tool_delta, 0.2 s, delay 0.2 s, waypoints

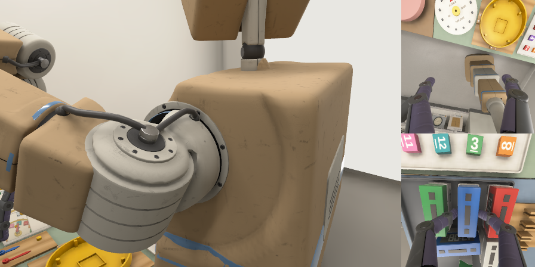R -55 582 1083, 0 100 0, -69 0 73, 34, tips 0 -26 146, 0 24 146. L -313 297 499, 0 100 0, 50 0 87, 126, tips 0 75 146, 0 -74 147. Base. Camera 636, -1 29 96, 100 3 0

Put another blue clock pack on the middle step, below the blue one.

R500500481501500499485t500513496i500483495 L500500500500500500500 B500500500
